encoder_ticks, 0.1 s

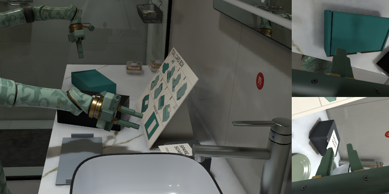R joints 83 90 -83 99 10 -41 13, 598 -630 142, 87 -44 -23, 24 -3 97, 28. L joints 111 43 -88 95 130 -92 82, 576 153 141, 10 -34 -93, 3 -94 35, 0. Torso joints 198. Base. Camera 213 -1659 658, 34 86 -37, 94 -35 5
2991,3078,1100,3180,2160,1582,2202,28,3315,2540,1050,3134,3530,1005,2984,0,198,0,0,2048

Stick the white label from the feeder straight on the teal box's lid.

2964,3050,1089,3075,2042,1670,2272,28,3315,2540,1050,3133,3530,1005,2984,0,198,0,0,2048
